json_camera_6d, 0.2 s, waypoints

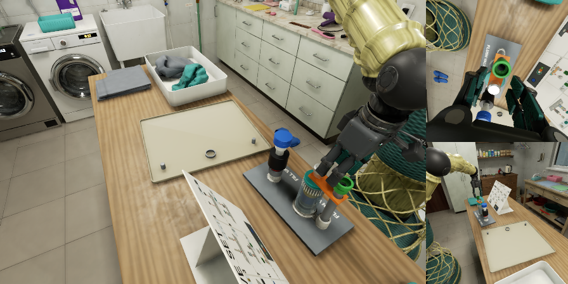R 276 58 508, -5 64 77, -86 36 -35, 50. Camera 612, -3 -74 -67
{"arm": {"position": [0.276, 0.058, 0.508], "rotation": [0.500, 0.682, -0.533, -0.864, 0.357, -0.354], "gripper": 0.050}}

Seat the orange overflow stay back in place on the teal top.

{"arm": {"position": [0.276, 0.068, 0.516], "rotation": [0.500, 0.682, -0.533, -0.864, 0.357, -0.354], "gripper": 0.050}}
